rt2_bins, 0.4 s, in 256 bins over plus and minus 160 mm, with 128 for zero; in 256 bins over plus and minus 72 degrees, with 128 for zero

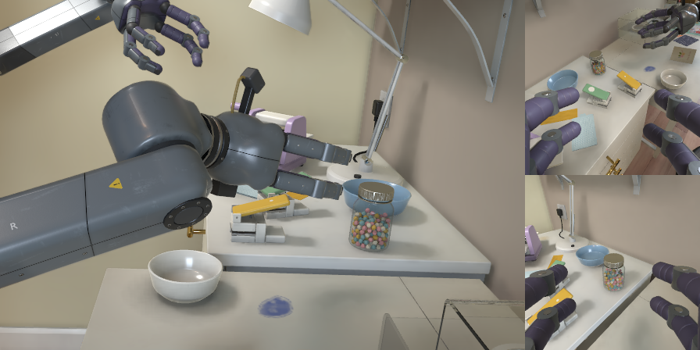R 676 70 173, 62 73 -28, 77 -64 2, 96, tips 22 -60 176, 22 55 176, -22 55 176, -22 -55 176. L 443 420 261, 68 -54 -50, -66 -74 -11, 84, tips 22 56 177, 22 -47 176, -22 -47 176, -22 47 176. Camera 636 -694 390, -2 95 -30, 100 4 8

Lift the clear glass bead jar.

0 172 177 93 125 132 128 85 128 129 128 128 130 128 128 130 128 128 126 128 178 105 122 146 135 120 94 128 128 128 128 128 128 128 128 128 128 128 128
